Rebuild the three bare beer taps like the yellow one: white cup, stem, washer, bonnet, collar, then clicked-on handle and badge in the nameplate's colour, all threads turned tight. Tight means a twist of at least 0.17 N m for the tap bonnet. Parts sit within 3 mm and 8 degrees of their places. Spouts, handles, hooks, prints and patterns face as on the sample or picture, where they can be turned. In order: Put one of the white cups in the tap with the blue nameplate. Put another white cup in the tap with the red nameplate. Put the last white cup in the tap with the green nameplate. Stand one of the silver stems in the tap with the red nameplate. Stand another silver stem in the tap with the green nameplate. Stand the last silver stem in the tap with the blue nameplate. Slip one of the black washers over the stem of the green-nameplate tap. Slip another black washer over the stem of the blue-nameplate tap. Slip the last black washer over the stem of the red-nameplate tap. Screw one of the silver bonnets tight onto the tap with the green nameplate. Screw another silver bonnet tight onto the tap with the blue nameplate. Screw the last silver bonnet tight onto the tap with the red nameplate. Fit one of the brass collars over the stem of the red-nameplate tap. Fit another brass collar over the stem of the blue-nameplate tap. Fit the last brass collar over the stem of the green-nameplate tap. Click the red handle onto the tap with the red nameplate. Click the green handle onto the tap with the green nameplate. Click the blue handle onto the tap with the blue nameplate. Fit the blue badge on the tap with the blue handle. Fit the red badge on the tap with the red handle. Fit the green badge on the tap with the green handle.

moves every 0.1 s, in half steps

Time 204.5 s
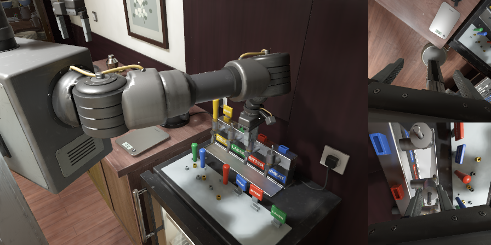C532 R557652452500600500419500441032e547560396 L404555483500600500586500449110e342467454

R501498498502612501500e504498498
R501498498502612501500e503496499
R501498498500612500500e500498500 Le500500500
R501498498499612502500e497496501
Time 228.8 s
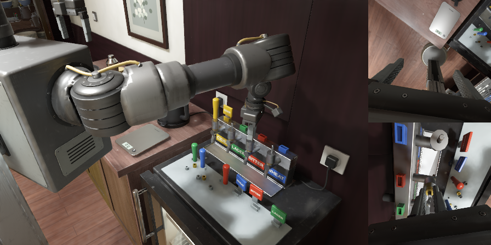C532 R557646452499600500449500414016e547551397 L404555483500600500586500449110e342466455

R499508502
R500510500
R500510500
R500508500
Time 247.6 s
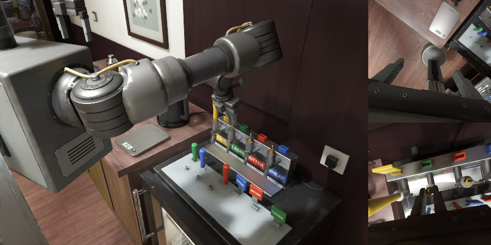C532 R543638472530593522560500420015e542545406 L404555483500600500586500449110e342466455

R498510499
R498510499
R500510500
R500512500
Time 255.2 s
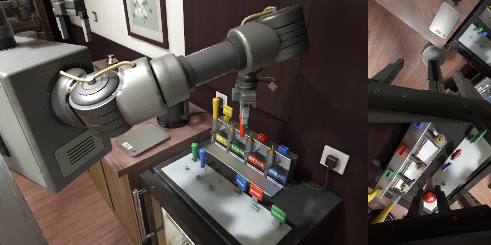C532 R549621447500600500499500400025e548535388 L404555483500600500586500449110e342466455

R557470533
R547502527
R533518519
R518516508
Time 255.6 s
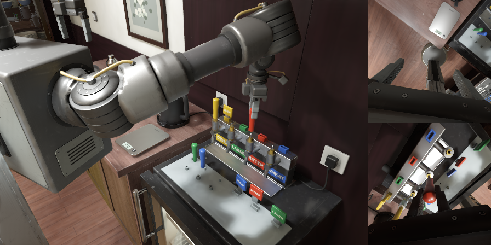C532 R557622452500600500499500400025e545533394 L404555483500600500586500449110e342466455

hold
hold
hold
R497500501
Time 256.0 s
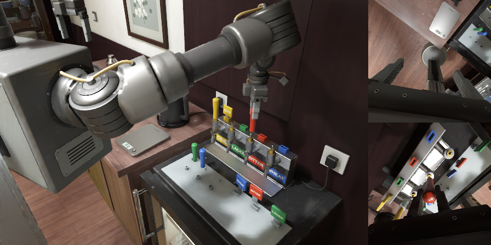C532 R558622451500600500499500400025e545534394 L404555483500600500586500449110e342466455

hold
hold
R499502502
hold
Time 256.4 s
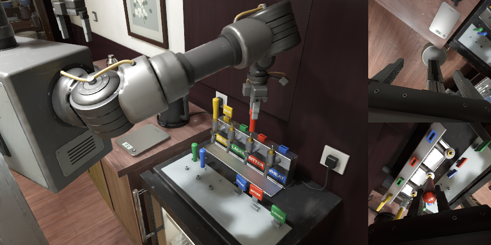C532 R557622452500600500499500400025e545534394 L404555483500600500586500449110e342466455

hold
hold
R500498500
R500502500
R500506500
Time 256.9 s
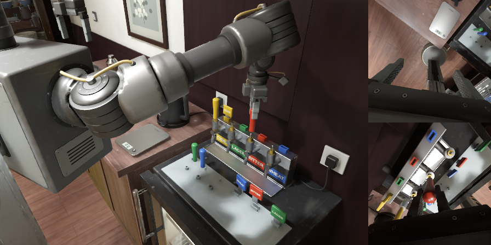C532 R557622452500600500499500400025e545534395 L404555483500600500586500449110e342466455

R500510500
R500510500
R500510500
R500510500
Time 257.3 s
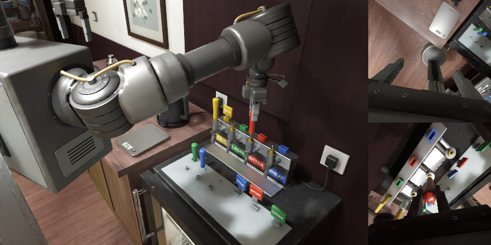C532 R557625452500600500499500400025e546536395 L404555483500600500586500449110e342466455

R500512500
R500512500
R498512499
R498510499
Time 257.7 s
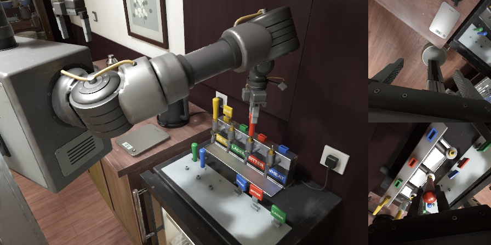C532 R557627452500600500499500400025e546537395 L404555483500600500586500449110e342466455

R500510500
R500510500
R500510500
R500510500
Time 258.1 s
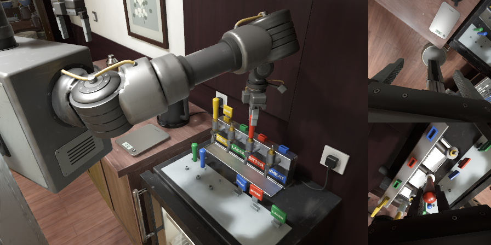C532 R557629452500600500499500400025e546538395 L404555483500600500586500449110e342466455

R500510500
hold
hold
hold
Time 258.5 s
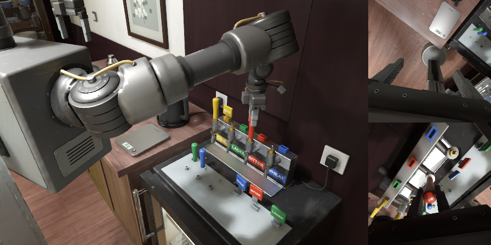C532 R557630452500600500499500400025e546539396 L404555483500600500586500449110e342466455

hold
R500514500
R500520500
R500526500
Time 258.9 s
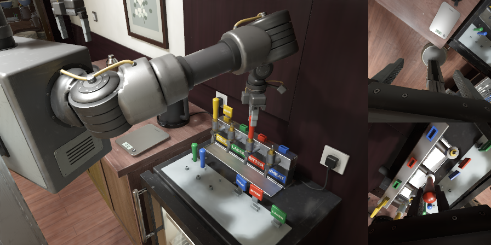C532 R557630452501600500499500400025e546539396 L403555483500600500586500449110e342466455

R501530498
R503534499
R504536500
R504538500
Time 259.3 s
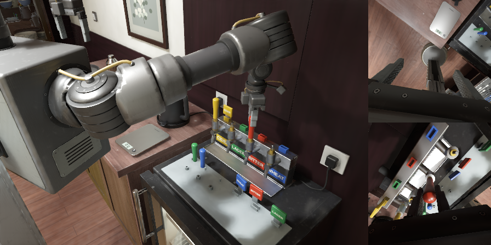C532 R557630452501600500498500400025e546539396 L403555482500600500586500449110e342466455

R503540499
hold
hold
R504540500
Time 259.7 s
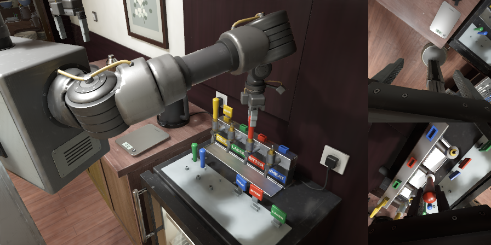C532 R557630452502600501498501400025e546540396 L402555482501600500586500449110e342466455

hold
R504538500
R504530500
R504520500
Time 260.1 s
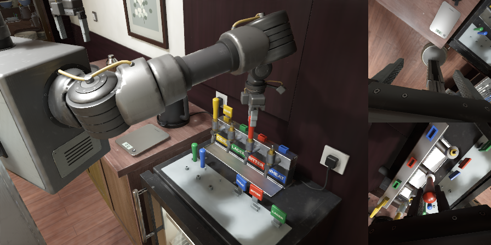C532 R557630452501600500498500400025e546540396 L403555482500600500586500449110e342466455

R504510500
R503504499
R501500498
R500496500
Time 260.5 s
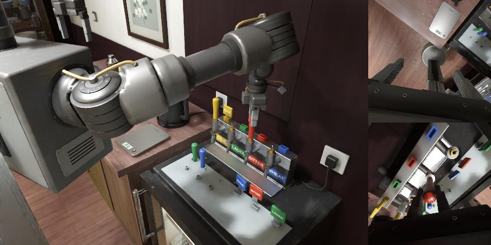C532 R557630452500600500499500400025e546539395 L404555483500600500586500449110e342466455

hold
R500496500
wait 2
R498500499
hold
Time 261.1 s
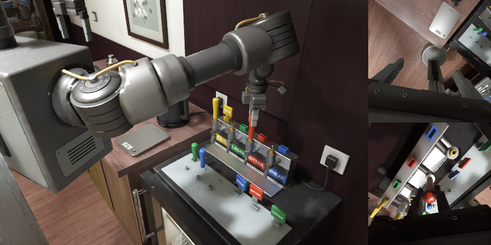C532 R557630452500600500499500400025e546539395 L404555483500600500586500449110e342466455

hold
hold
R500500500500500500516
hold
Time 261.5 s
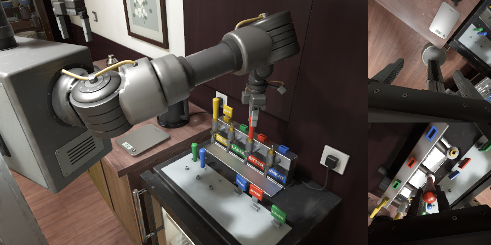C532 R557630452500600500499500400033e546539395 L404555483500600500586500449110e342466455

hold
hold
hold
R500484500
R500460500
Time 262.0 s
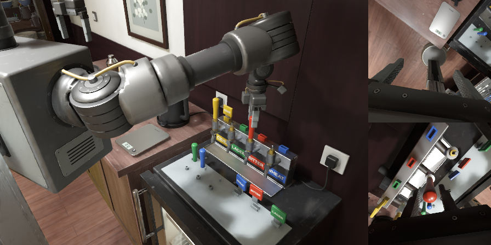C532 R557629452500600500499500400041e546538395 L404555483500600500586500449110e342466455

R488442505500502500500
R471434511
R446446522500504500500e483462513
R426466531500508500500e477462524
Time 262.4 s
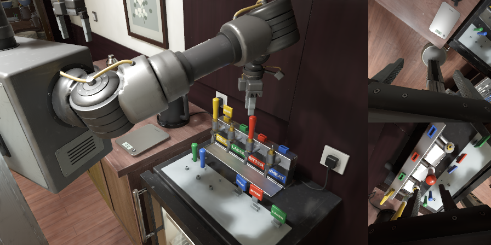C532 R552617454500600501497501400041e544531395 L404555483500600500586500449110e342466455

R416494534500512500500e477480535
R412514537499514502500
R413538535499516502500
R420556535500518500500
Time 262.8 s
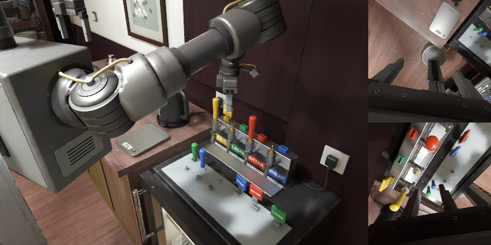C532 R534619462500600500487500401041e540530404 L404555483500600500586500449110e342466455

R424576532500520500500
R427588530500522500500
R428594528502522501500
R430596529502520501500e472566553
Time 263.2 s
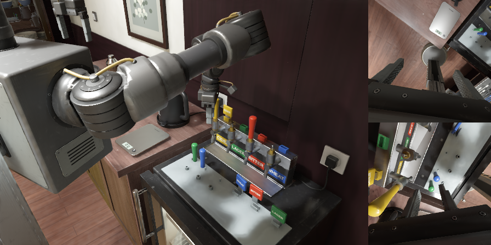C532 R518636468500600500472500404041e536543415 L404555483500600500586500449110e342466455

R434596527500518500500e468568551
R439594525500516500500e466576547
R451580520502512501500e473568535
R470560513e480546523
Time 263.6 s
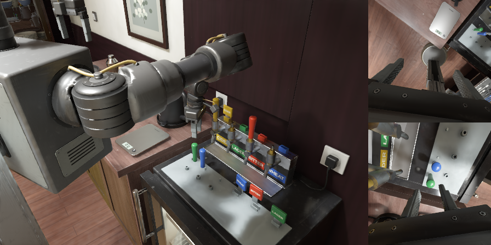C532 R506655473500600500461500408041e529557425 L404555483500600500586500449110e342466455

R486536504500502500500
R496516500
hold
hold
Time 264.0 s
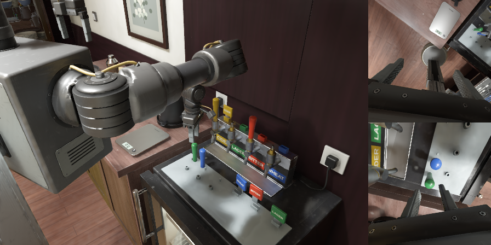C532 R504660474500600500460500408041e527561426 L404555483500600500586500449110e342467455

hold
R502498501
R502504501
R500524500
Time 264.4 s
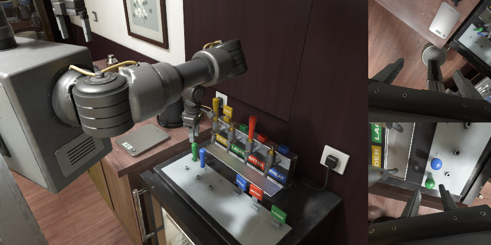C532 R504661474500600500460500408041e527561426 L404555483500600500586500449110e342467455

R501544498
R500548500
R499542502
R498536499
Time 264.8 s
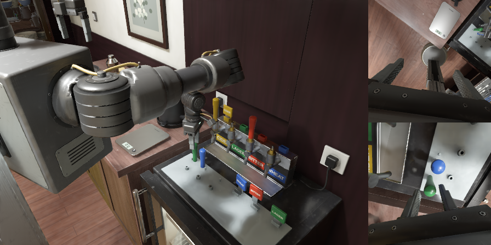C532 R504670474500600500460500408041e525567427 L404555483500600500586500449110e342467455

R501528498
R500520500
R500514500
hold
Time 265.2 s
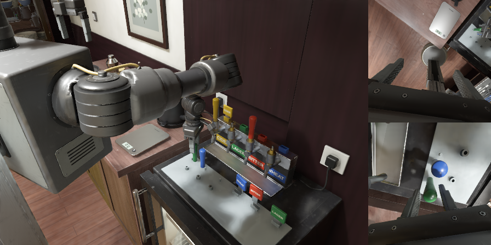C532 R504674474500600500460500408041e524571428 L404555483500600500586500449110e342467455

hold
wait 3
R501498498
hold
R501498498
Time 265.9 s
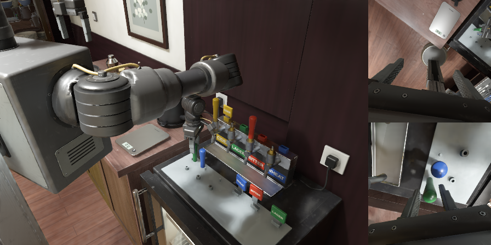C532 R504674474500600500460500408041e525571427 L404555483500600500586500449110e342467455

hold
hold
R500500500500500500475
hold
hold
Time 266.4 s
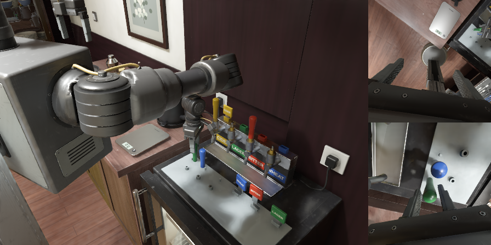C532 R504674474500600500460500408029e525570427 L404555483500600500586500449110e342467455

hold
hold
R500486500
R501464498
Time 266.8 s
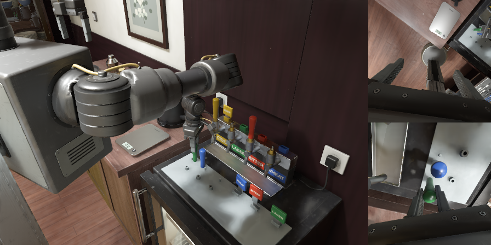C532 R504673474500600500460500408024e525570427 L404555483500600500586500449110e342467455

R510434499
R520410498e522434485
R533396498e525422480 Le501500503
R543392497e527422474
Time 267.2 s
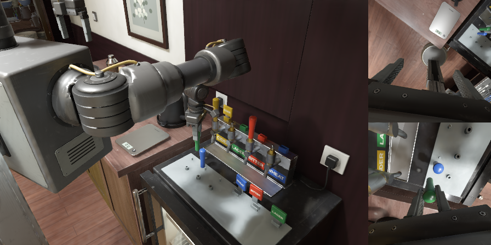C532 R508656473500600500460500408024e529557424 L404555483500600500586500449110e342466455

R546392496e524428470
R550390497e521428468
R553394496e515432470
R558398496e504420472
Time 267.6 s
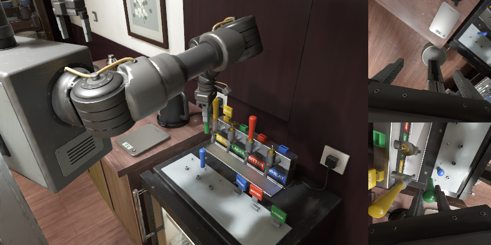C532 R519633473500600500460500408024e534543417 L404555483500600500586500449110e342466455

R562412497e500426477
R566434497e500448479
R572464495
R579488495
